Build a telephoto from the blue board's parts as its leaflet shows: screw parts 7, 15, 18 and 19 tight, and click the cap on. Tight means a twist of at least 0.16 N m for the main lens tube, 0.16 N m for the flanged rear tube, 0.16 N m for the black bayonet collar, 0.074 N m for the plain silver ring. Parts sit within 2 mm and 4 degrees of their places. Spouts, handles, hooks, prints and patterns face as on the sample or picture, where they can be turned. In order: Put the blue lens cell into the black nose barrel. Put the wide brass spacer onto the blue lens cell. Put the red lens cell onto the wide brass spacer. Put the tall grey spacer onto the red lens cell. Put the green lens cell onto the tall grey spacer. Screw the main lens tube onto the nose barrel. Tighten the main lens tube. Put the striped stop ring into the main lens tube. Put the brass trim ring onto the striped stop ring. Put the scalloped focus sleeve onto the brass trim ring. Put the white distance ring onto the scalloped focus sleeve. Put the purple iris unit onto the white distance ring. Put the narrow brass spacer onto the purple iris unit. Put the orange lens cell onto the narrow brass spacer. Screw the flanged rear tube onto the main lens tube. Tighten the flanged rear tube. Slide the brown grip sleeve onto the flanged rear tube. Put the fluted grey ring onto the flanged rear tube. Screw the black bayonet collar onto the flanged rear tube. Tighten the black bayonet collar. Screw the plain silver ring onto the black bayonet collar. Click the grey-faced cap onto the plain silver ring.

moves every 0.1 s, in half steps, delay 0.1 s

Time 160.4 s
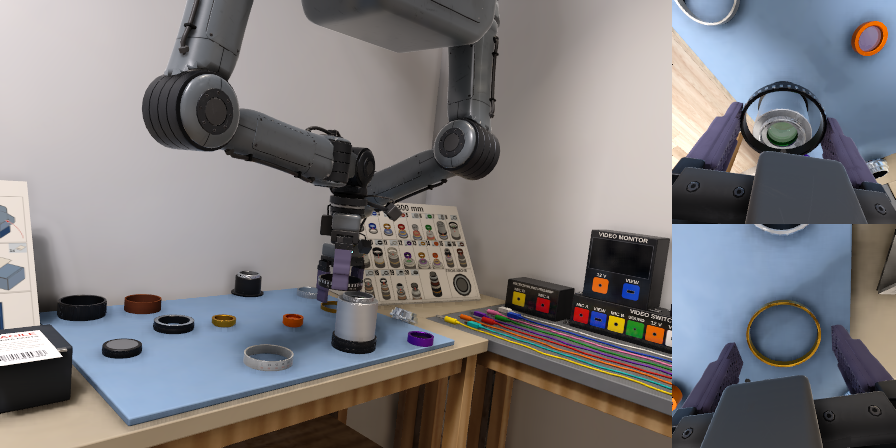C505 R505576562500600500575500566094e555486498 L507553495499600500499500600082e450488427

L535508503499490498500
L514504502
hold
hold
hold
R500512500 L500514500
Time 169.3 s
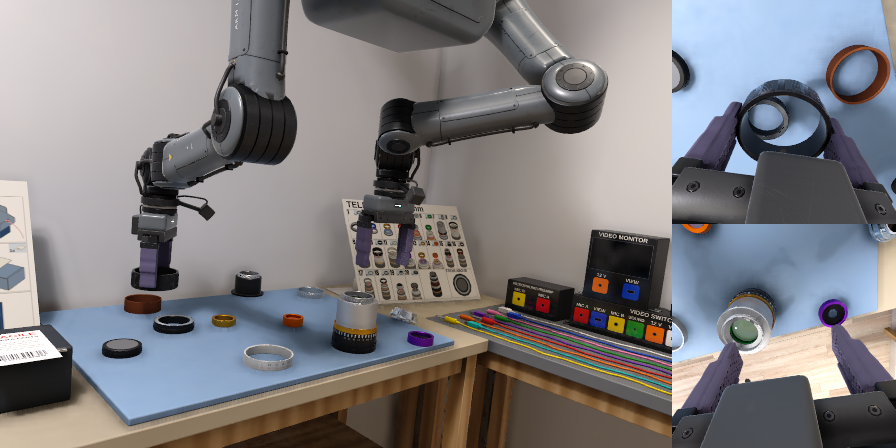C505 R527546510500600500580500560094e596460476 L421561503500600500495500600084e470488426

R557552554501494502500 L592482492
R555558551501492502500 L595482492
R558566552500492500500 L601482493
R558570552498494501500 L604484493
R552572548500496503500 L606484494
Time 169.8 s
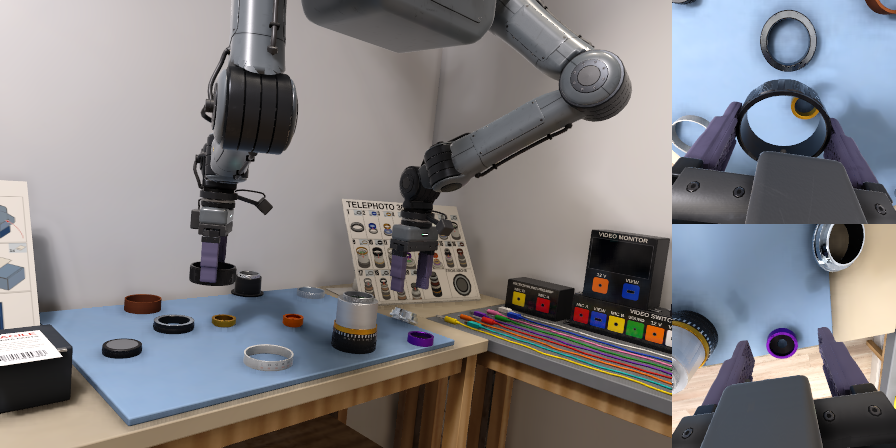C505 R544562525501600500576499565068e596458473 L448555501500600500495500600084e466485412

R540562535 L608486492
R524546524 L608488492
R513524513 L606488494
R504508505 L606488494
L608492492
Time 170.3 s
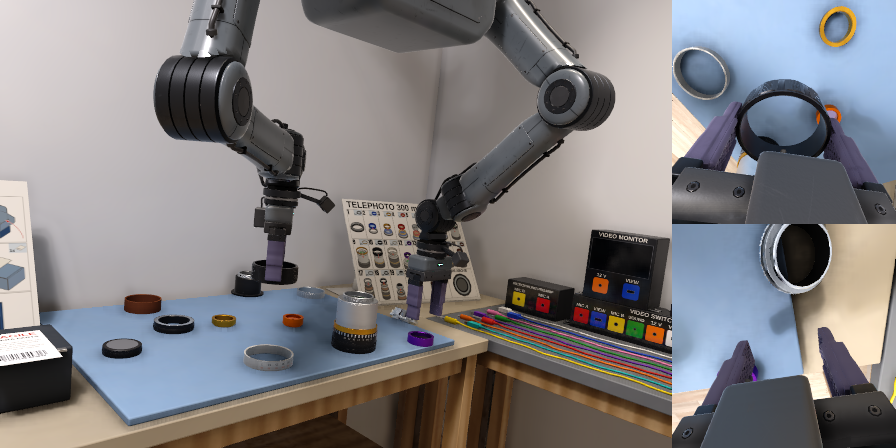C505 R552575532500600500575500566068e592462475 L478552498500600500495500600084e451485414

L608494492
L606498494
L606502494
L585506495
L556512497
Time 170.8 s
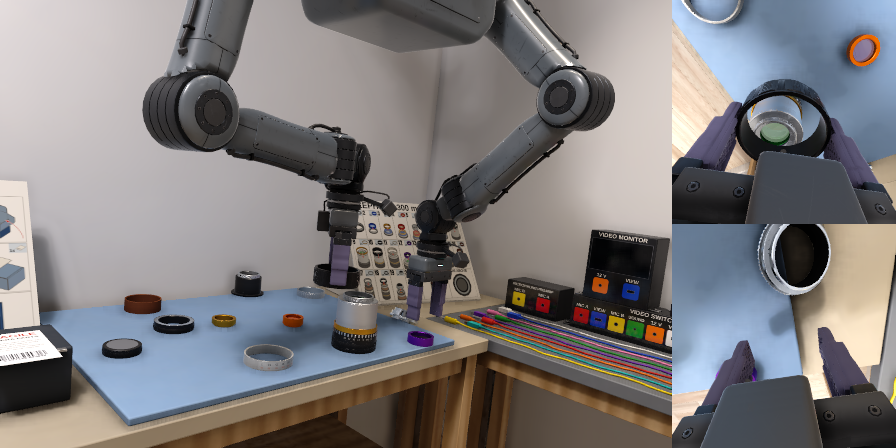C505 R552575533500600500575500566068e592462475 L507551496500600500495500600084e450488429

L527510499
L510504500
hold
hold
L500512503
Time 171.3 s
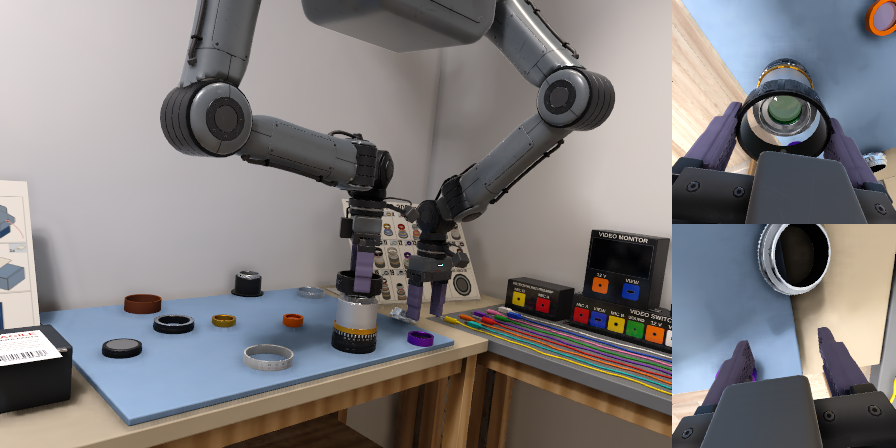C505 R552575532500600500575500566068e592462475 L512553495500600500495500600084e452488430

L500524503
L501524502
L502520499
L500526500
L498534501
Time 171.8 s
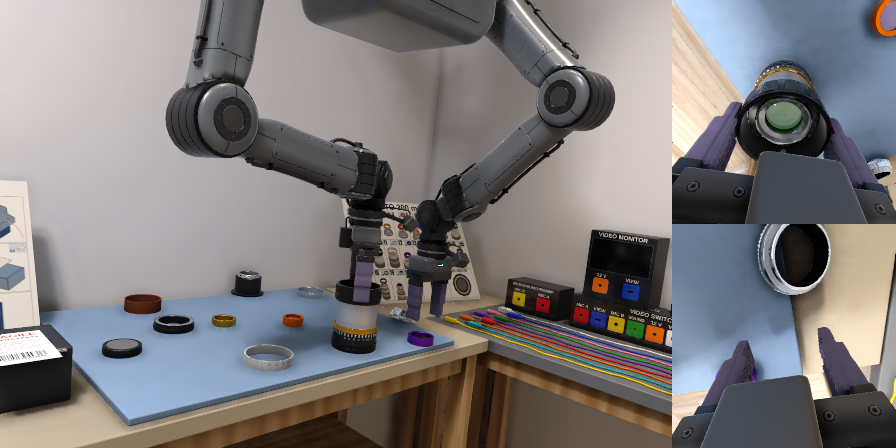C505 R552575533500600500575500566068e592462475 L512559496500600500495500600084e455489429

L500538500
L500538500
L500530500e504500502
L500518500500500500510
L497508500
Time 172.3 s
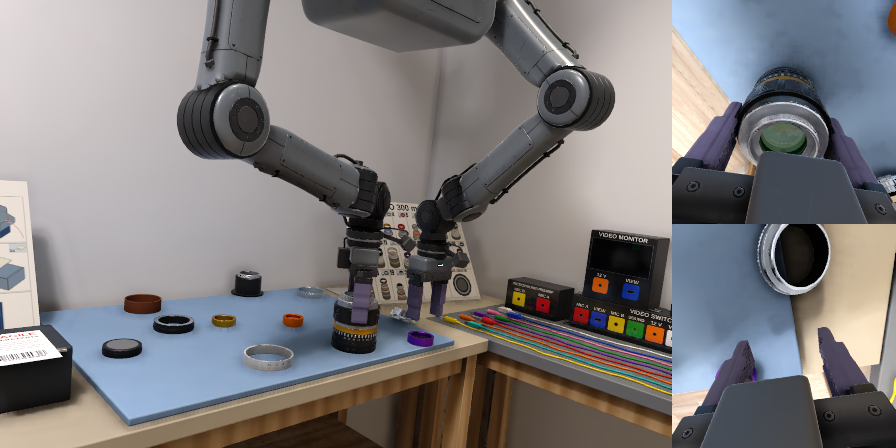C505 R552575533500600500575500566068e592462475 L512568496500600500495500600084e458489429

L500502500
hold
L500500500
hold
hold
hold
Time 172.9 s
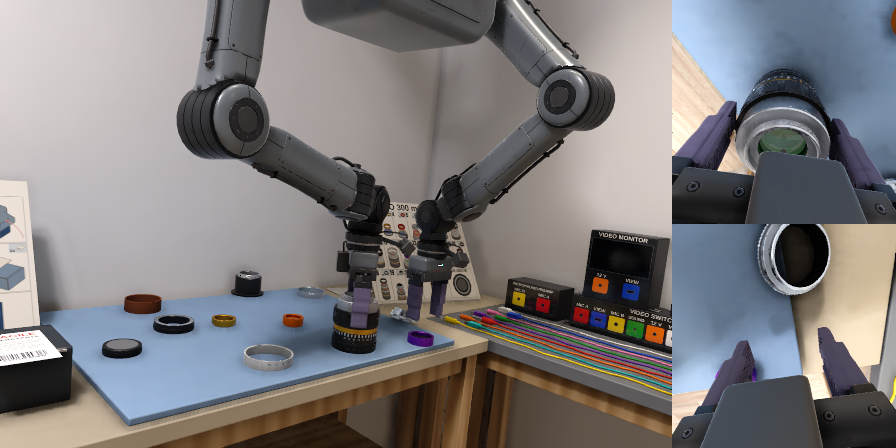C505 R552575533500600500575500566068e592462475 L512569496500600500495500600094e458489429

L500482500500506500500
L499462498500514500500
L495436496500524500500
L487418490500532500500
L473418478500534500500
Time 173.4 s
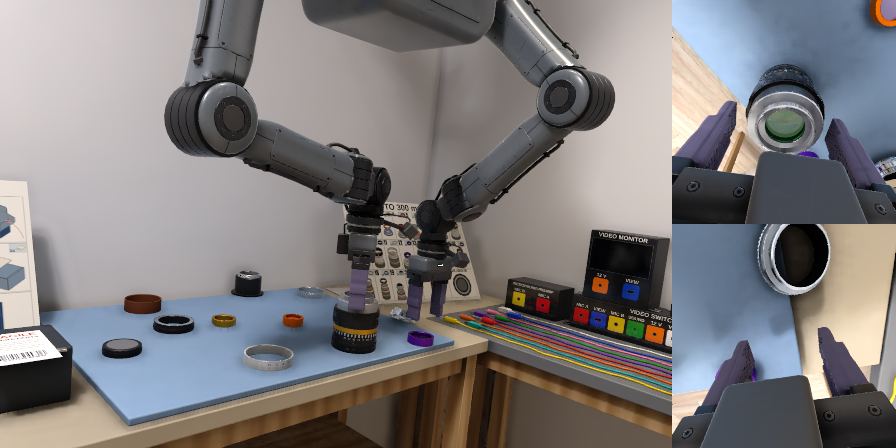C505 R552575533500600500575500566068e592462475 L511556495500600500512500599094e451488428

L456436463500532500500
L440472448500532500500
L428508439498534501500
L427536438498534501500
L433552443500534500500
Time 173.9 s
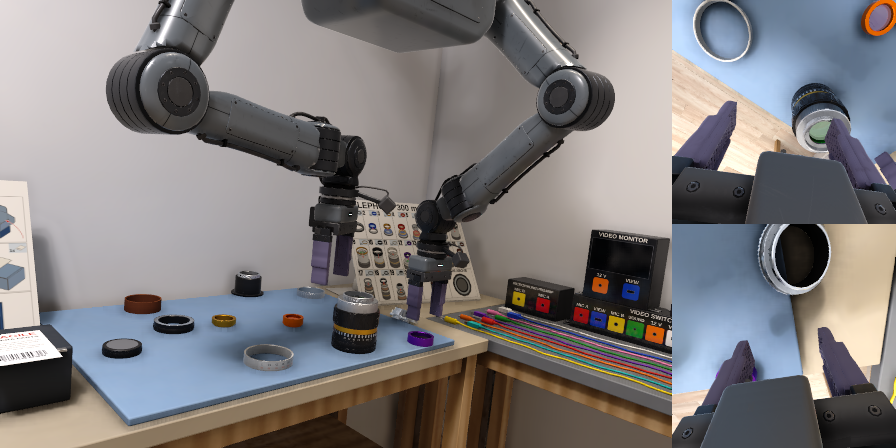C505 R552575532500600500575500566068e592462475 L494551481500600500542500591094e438481412

L436562446500534500500
L439566451500532500500
L443570453500532500500e473478475
L450570458500532500500
L462556471500526500500
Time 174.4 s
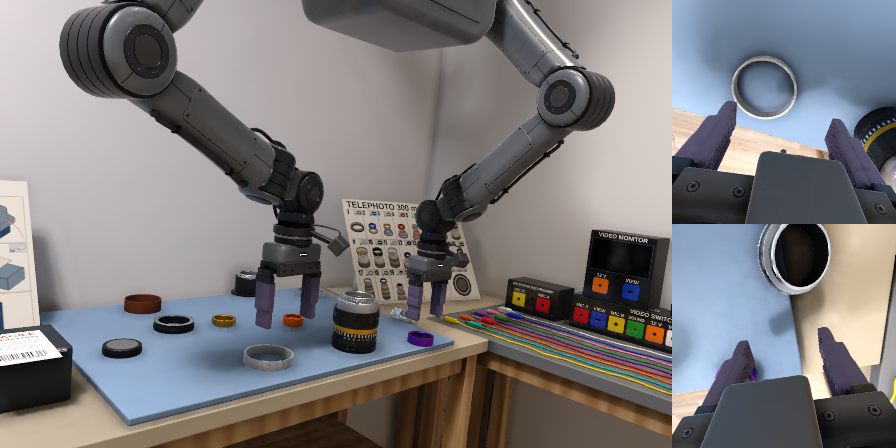C505 R552575532500600500575500566068e592462475 L478570468500600500569500573094e432474401

L479538483500518500500
L491518492500510500500
hold
L500500500
hold
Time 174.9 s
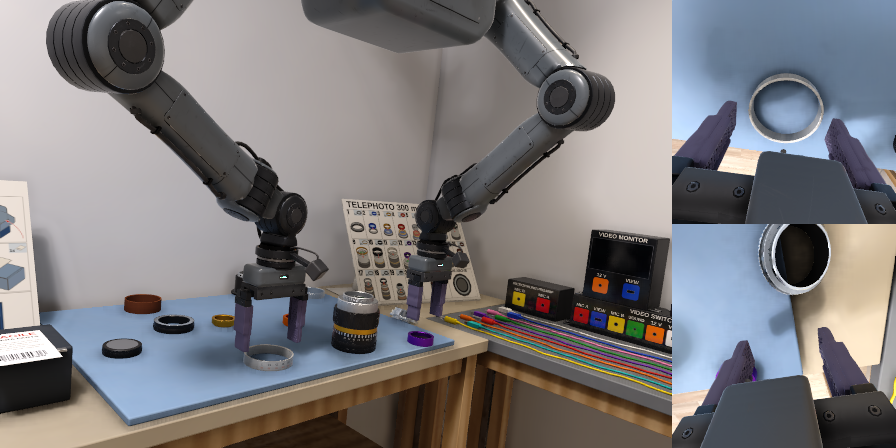C505 R552575532500600500575500566068e592462475 L475575465500600500575500566094e430474402

hold
hold
L500506503
L501514504
L501522504
L501526502
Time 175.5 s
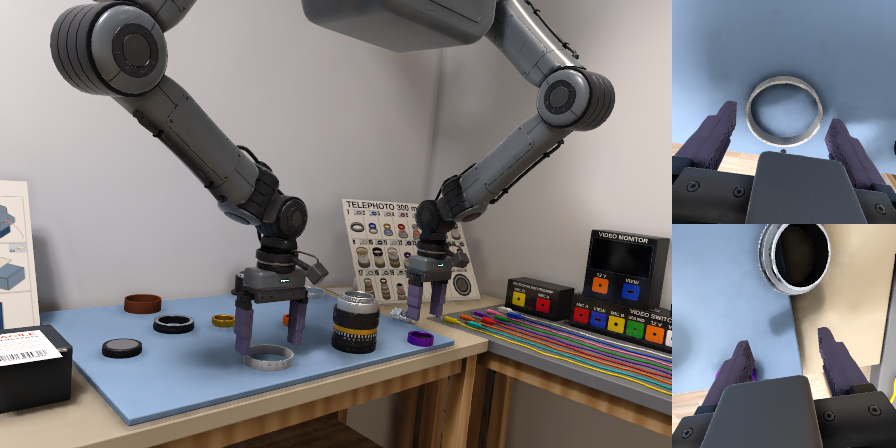C505 R552575533500600500575500566068e592462475 L475578466500600500575500566094e431475403

L500522500
L499516498
L500508500
hold
L500500500
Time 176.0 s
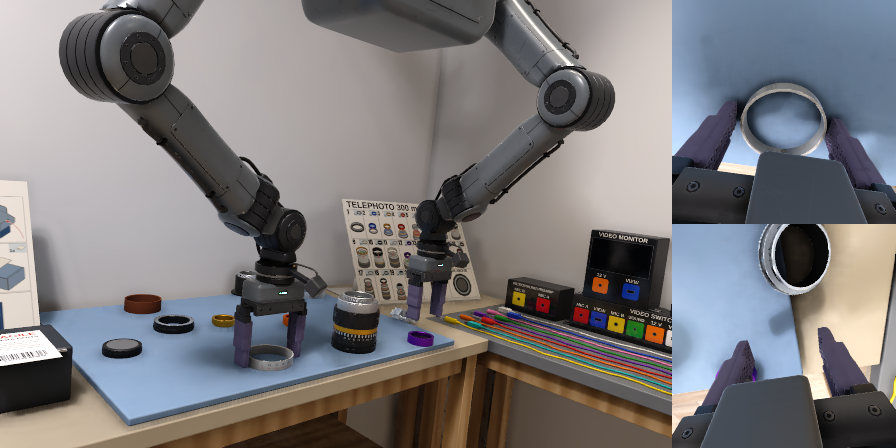C505 R552575533500600500575500566068e592462475 L476581466500600500575500566094e432476405

L500500500500500500474
hold
L500502500
hold
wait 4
L500484500
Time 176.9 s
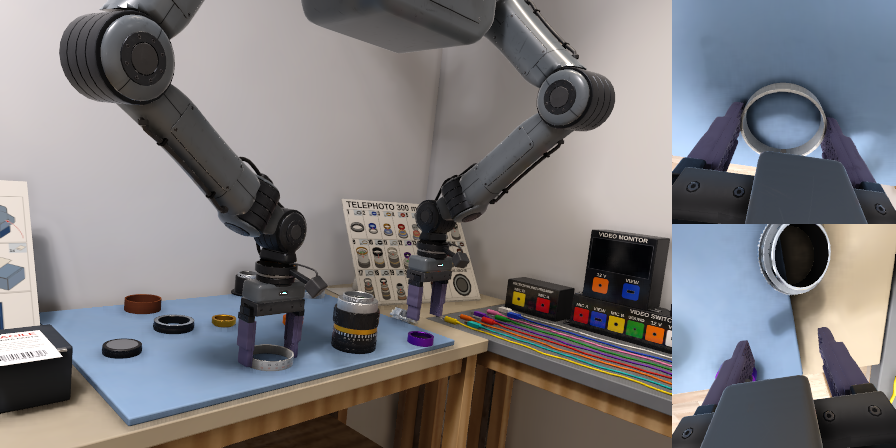C505 R552575533500600500575500566068e592462475 L476581466500600500575500566081e432476405

L504462502
L513436510
L523418520e495492491
L538416533e506504505
L551424544
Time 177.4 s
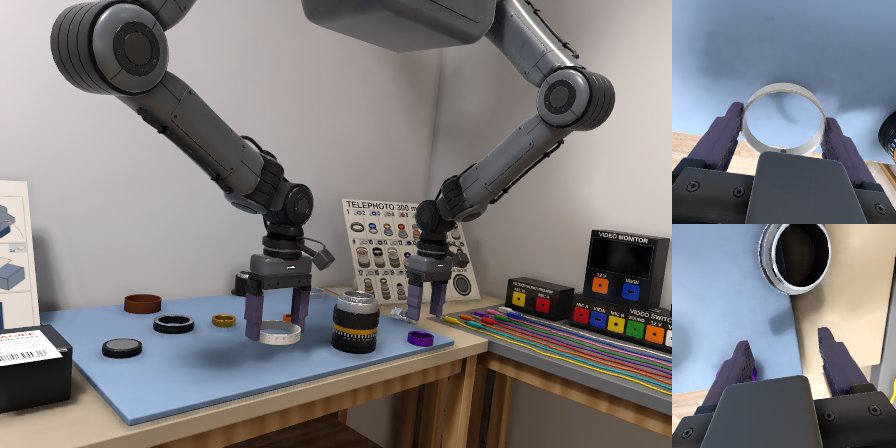C505 R552575532500600500575500566068e592462475 L479566469500600500575500566081e432474402

L565436551
L570448557
L572462563
L577476564
L580492564
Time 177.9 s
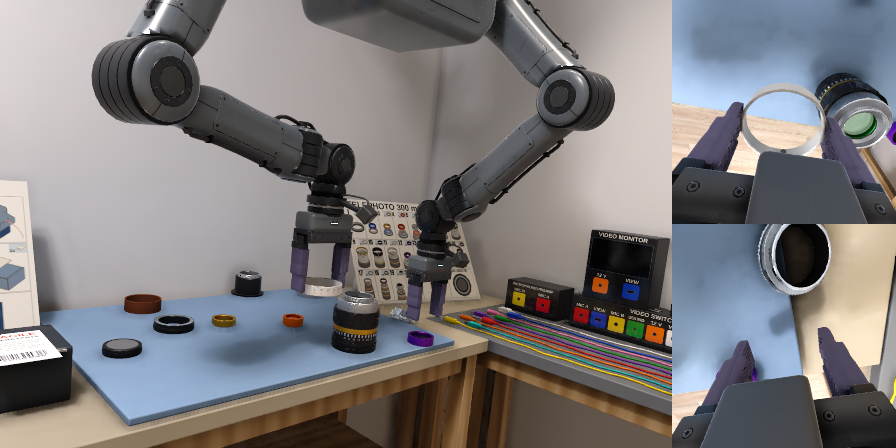C505 R552575533500600500575500566068e592462475 L498551484500600500575500566081e443484417

L575504561
L551514544
L528522524
L511516507
hold
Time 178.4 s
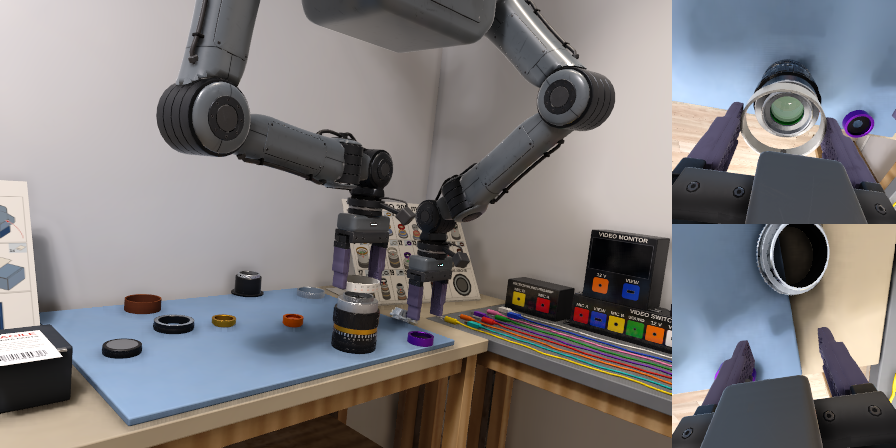C505 R552575532500600500575500566068e592462475 L512554496500600500575501566081e452488429

hold
hold
L500514500
L500526500
L500522500
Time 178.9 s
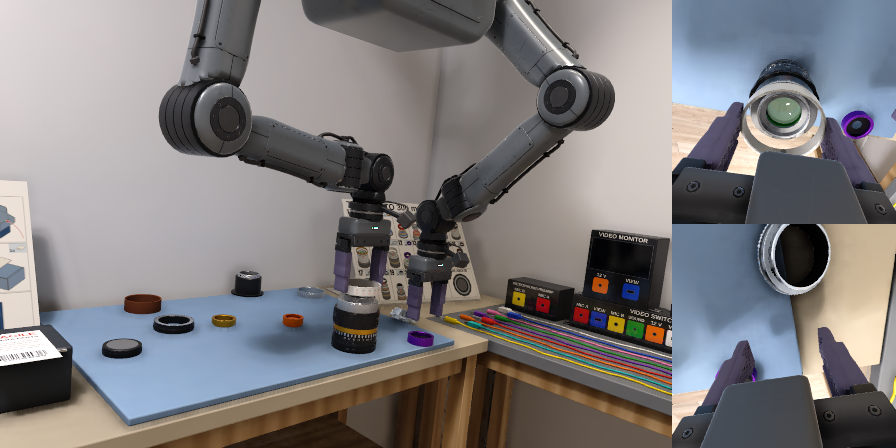C505 R552575532500600500575500566068e592462475 L512556496500600500575500566081e452488430

L500514500
L500516500
L500520500
L498516501
L498510501500500500514
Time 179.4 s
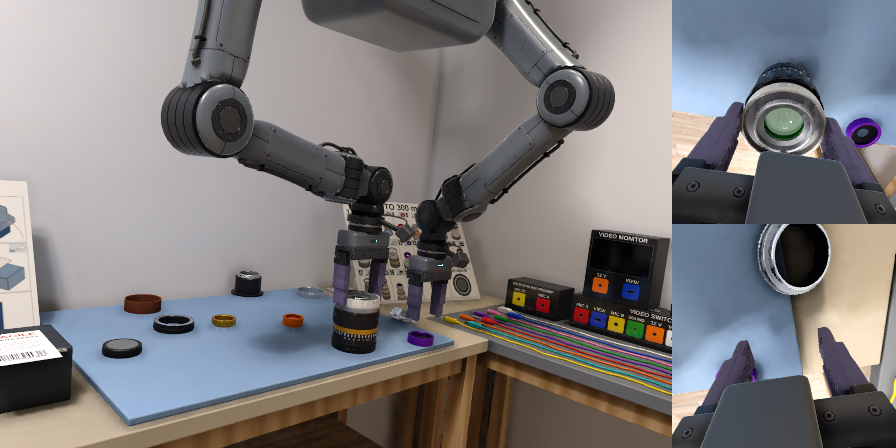C505 R552575533500600500575500566068e592462475 L512562496500600500575500566081e452488430

L500506500
hold
hold
hold
hold
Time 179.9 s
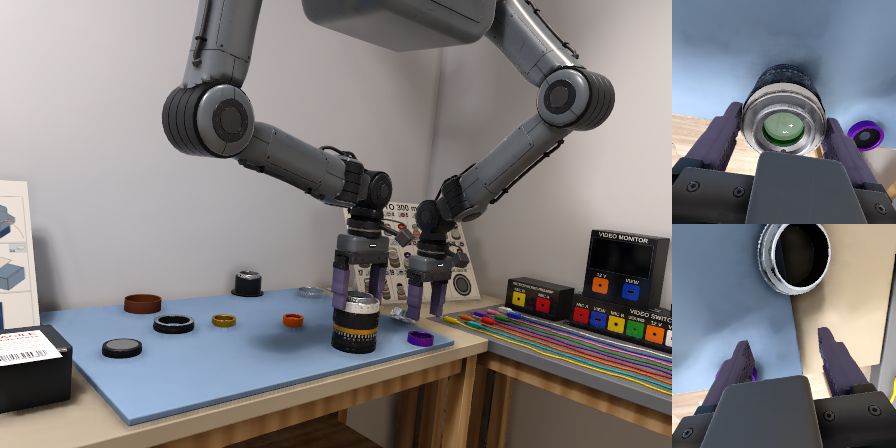C505 R552575533500600500575500566068e592462475 L512563496500600500575500566094e452488431

hold
hold
R499498488 L500486500
R495496474 L496466501
R489494453 L484446502
R483494435 L466436506
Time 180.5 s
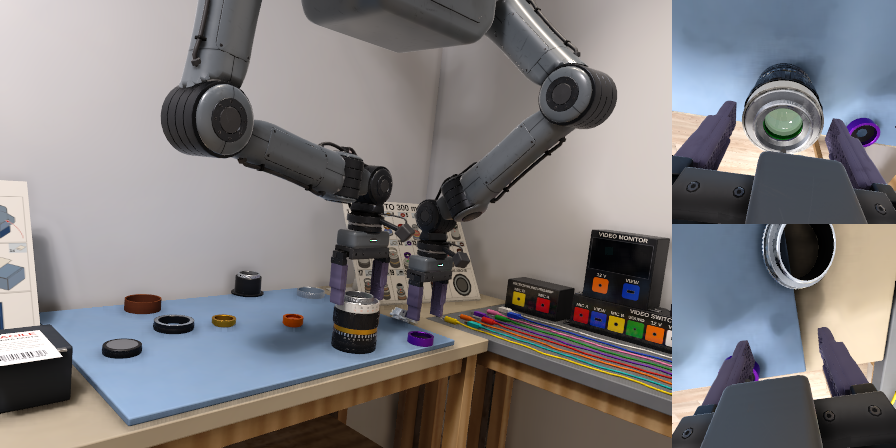C505 R551574529500600500575500566068e594460473 L511558496500600500575500566094e452488429

R481496423 L440452514
R484500427 L419476520500500500470
R488506449 L407502521
R494510469 L406518522
R496506488 L406530522
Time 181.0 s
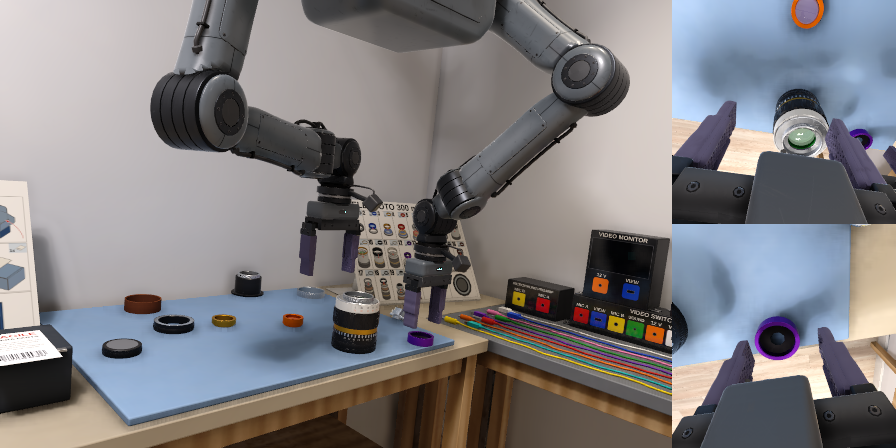C505 R547574512500600500575500566068e595455469 L492550501500600500575500566094e454486419

L410536521
R500500500 L413540522
L415544520
L413548519
L416550519e494508528
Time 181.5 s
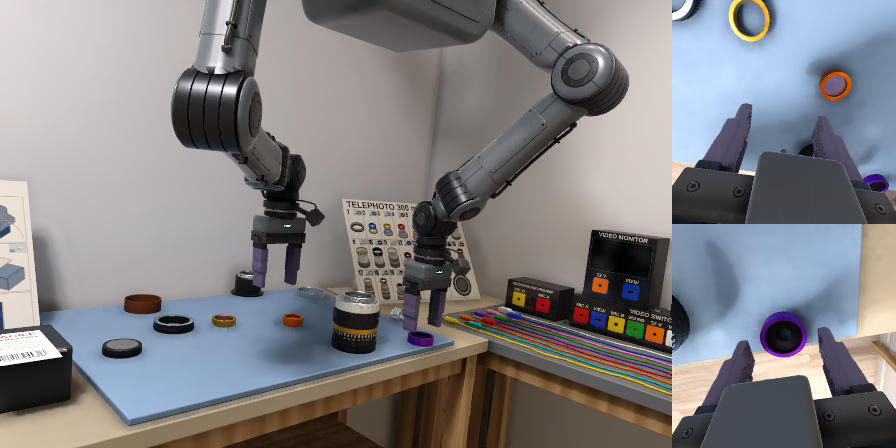C505 R547575511500600500575500566068e594455469 L467561506500600500575500566064e459487419

L422552520
L426552519
L447542510
L469528506
L487514503
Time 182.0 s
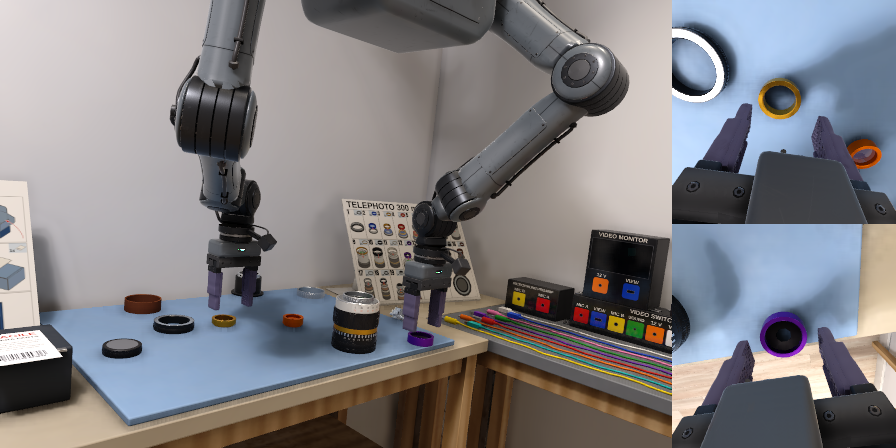C505 R547575511500600500575500566068e595455469 L449574511500600500575500566064e455488427

hold
hold
R500510500 L500500500
R500520500
R500524500
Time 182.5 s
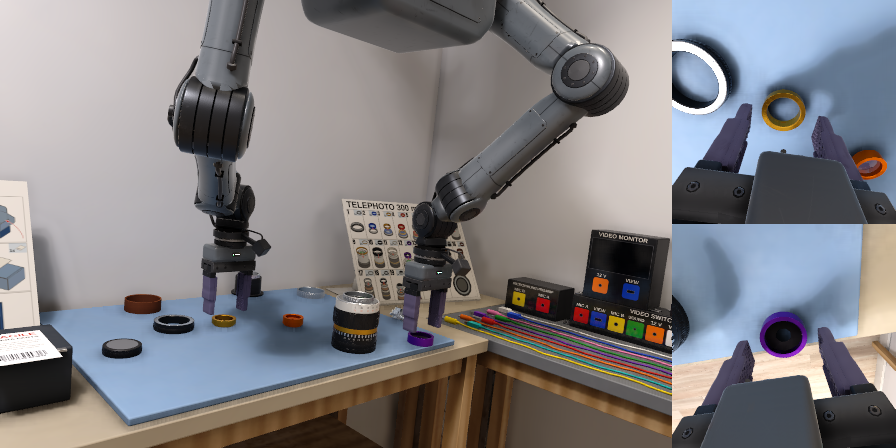C505 R547576511500600500575500566068e594457470 L448575511500600500575500566064e455488427

R500520500
R500510500
hold
hold
R500500500500500500470
R500502500
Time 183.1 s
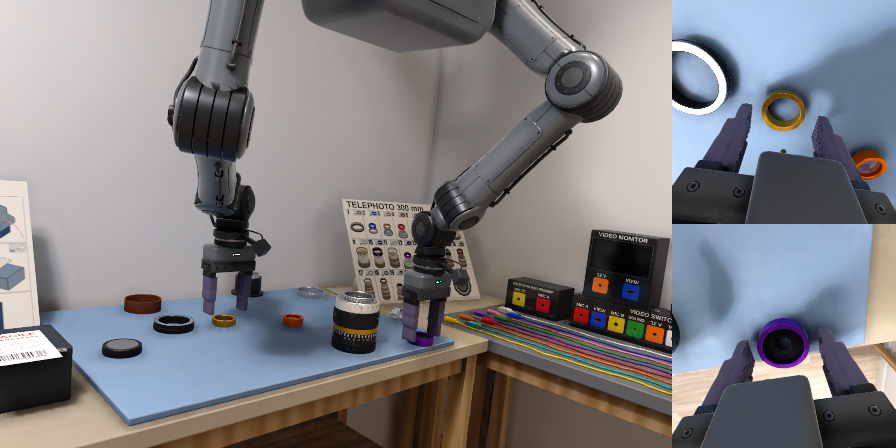C505 R547580511500600500575500566068e593458471 L448575511500600500575500566064e455488427

hold
hold
hold
hold
hold
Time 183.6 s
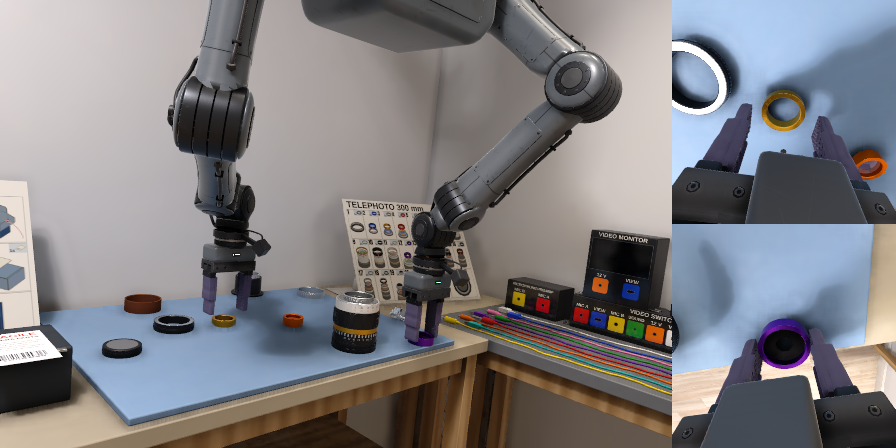C505 R547580511500600500575500566051e593458471 L448575511500600500575500566064e455488427

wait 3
R497480500
R496458498
R488432494
R474412490e514462479
R455410481e505474484
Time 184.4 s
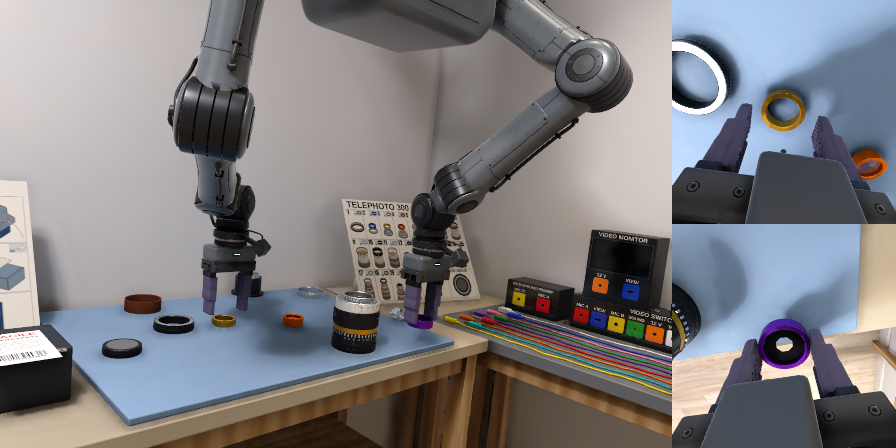C505 R544566509500600500575500566051e596451467 L448575511500600500575500566064e455488427

R439418474e491494489
R423434466e468518492
R412450462e454542503
R405472459e439556509
R408494460e433556514
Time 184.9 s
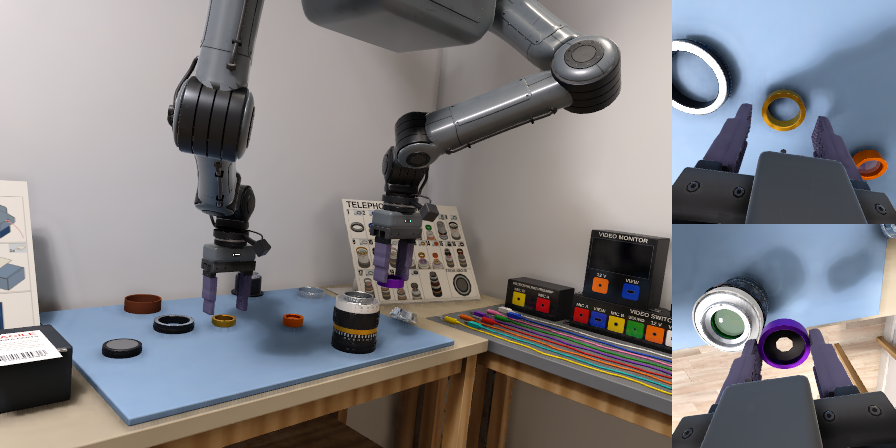C505 R523550500500600501575500566051e588457466 L448575511500600500575500566064e455489427

R433514469e453548521
R462524484e476530518
R486518495
hold
hold
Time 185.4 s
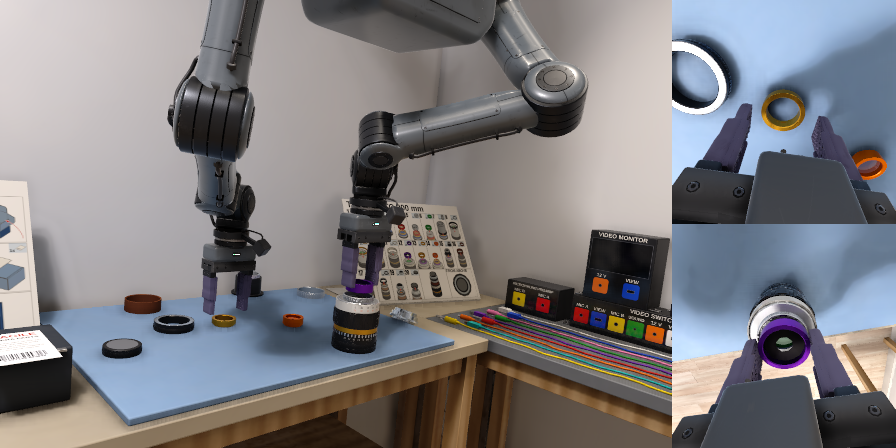C505 R512553496500600500575500566051e581464469 L448575511500600500575500566064e455488427

hold
R500502497 L498512501
R500504497 L497522502
R500506497 L497524502
R500508500 L500520500500500500470
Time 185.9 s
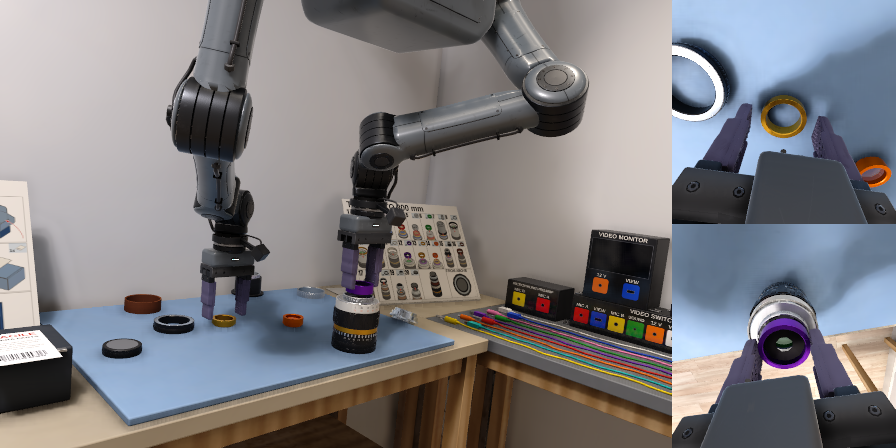C505 R512554495500600500575500566051e581464469 L447579511500600500575500566064e454489429

R500510500 L502512499
R500510500 L500504500
R500510500 L498502501
R500512500500500500513
R500508500
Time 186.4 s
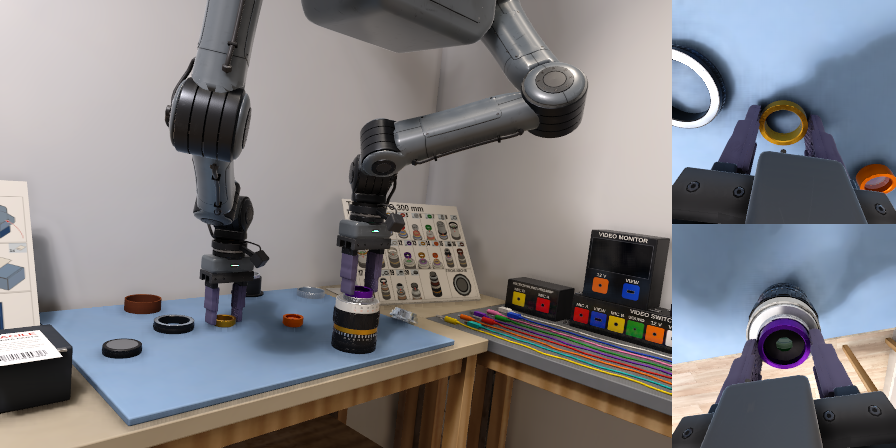C505 R512557495500600500575500566051e581465470 L447581511500600500575500566047e453489430

hold
hold
hold
hold
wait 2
R496486505500500500518
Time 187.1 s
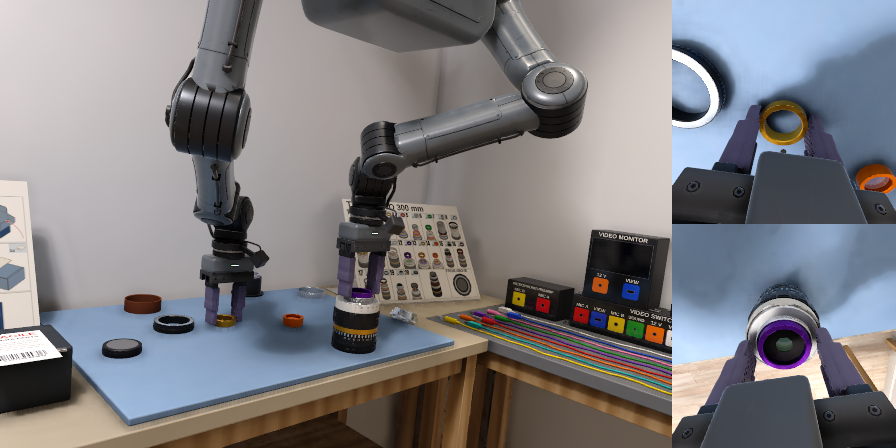C505 R512557495500600500575500566064e581465470 L447581511500600500575500567047e453489430

R488470517501500502500
R469466542504500505500e484528525
R452470565505500504500e470552549
R441480581506500505500e451558558
R438492583506500505500e441548548
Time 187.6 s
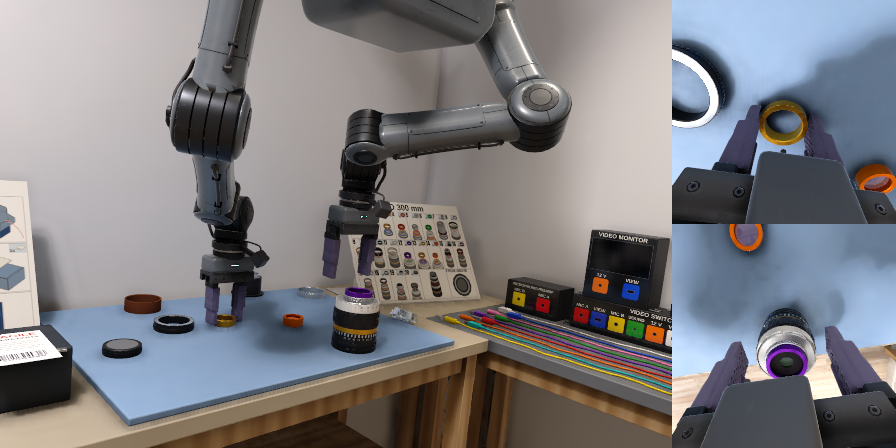C505 R503550509496600504575500566082e574474478 L448581511500600500575500566047e453489430

R438502583505500504500e438542548
R435504583505500504500e442540555
R436508585506500505500e446534554
R436510585506500505500 L502498499
R438512583505500506500 L504484499
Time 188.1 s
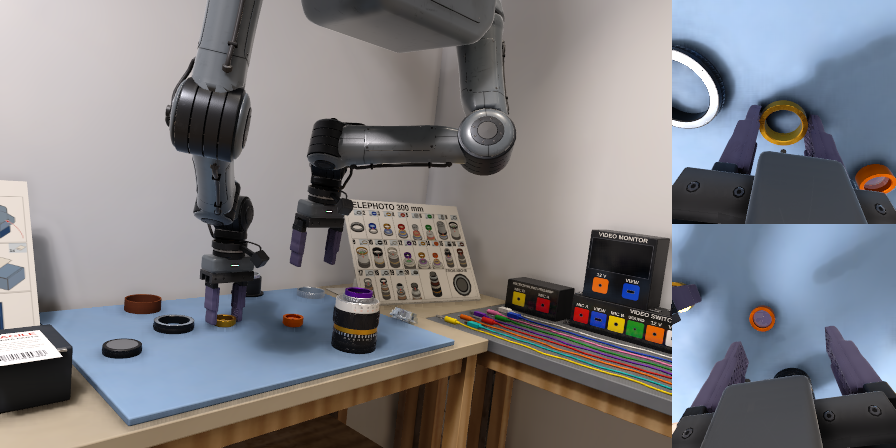C505 R485551532492599510575499566082e558484492 L448581511500600500575500567047e453489430

R438514583505500506500e458518547 L510464497
R440516582506500505500e461516551 L532444493
R439516585506500505500e455510540 L557432486
R438518580505500506500e457506539 L577434481
R438520580505500506500e460506543 L585442480
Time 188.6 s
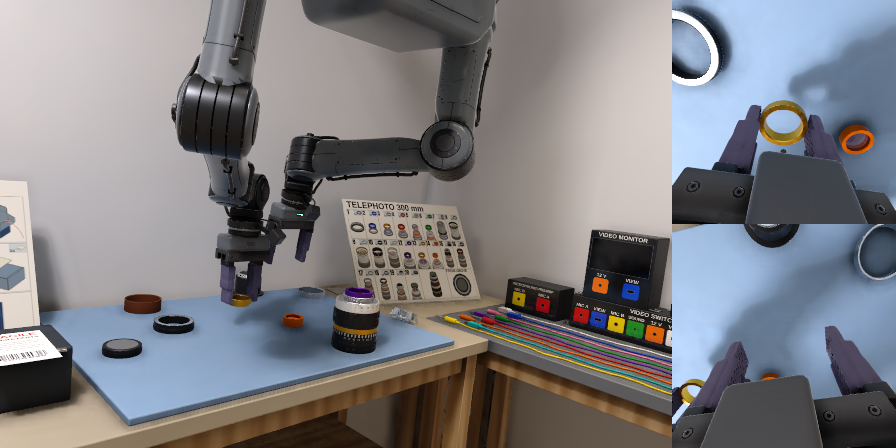C505 R468556555487598514575500566082e545487505 L459566508500600500575500567047e458487422

R440522582506500505500e457504546 L590450479
R440522582506500505500e455502550 L593456479
R440524579505500506500e456498554 L594462478
R446526574504500505500e453494554 L597466478
R460524556e458492540 L598470477
